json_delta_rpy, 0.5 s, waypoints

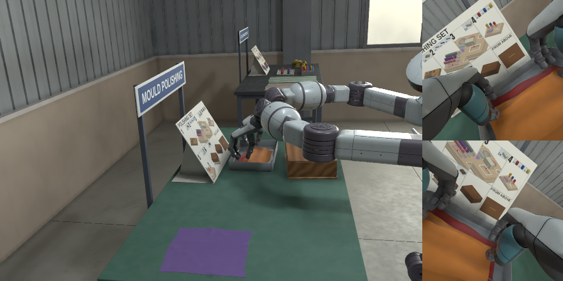R 884 -426 58, 0 0 -100, 99 -10 0, 24, tips 21 35 153, 30 80 155, 6 81 155. L 903 -240 58, 1 0 -100, -99 11 -1, 24, tips 21 -36 153, 30 -80 154, 6 -80 155. Base. Camera 627 1549 733, 22 -92 -31, -98 -21 -6

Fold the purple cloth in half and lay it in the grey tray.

{"right": {"position": {"x": -1.8, "y": 8.2, "z": 69.3}, "rotation": {"roll": 0.0, "pitch": -0.2, "yaw": 5.4}, "thumb": {"thumb_x": 0.0, "thumb_y": 0.2, "thumb_z": 0.1}, "index": {"index_x": 0.0, "index_y": 0.0, "index_z": 0.5}, "middle": {"middle_x": -0.2, "middle_y": 0.7, "middle_z": -0.3}}, "left": {"position": {"x": -17.3, "y": 15.3, "z": 70.1}, "rotation": {"roll": 0.0, "pitch": 0.1, "yaw": 5.3}, "thumb": {"thumb_x": -0.6, "thumb_y": 0.8, "thumb_z": 0.1}, "index": {"index_x": 0.0, "index_y": -0.1, "index_z": 0.0}, "middle": {"middle_x": 0.0, "middle_y": -0.7, "middle_z": -0.5}}, "base": {"forward": 0.1, "left": -0.2, "turn_left": 0.0}}
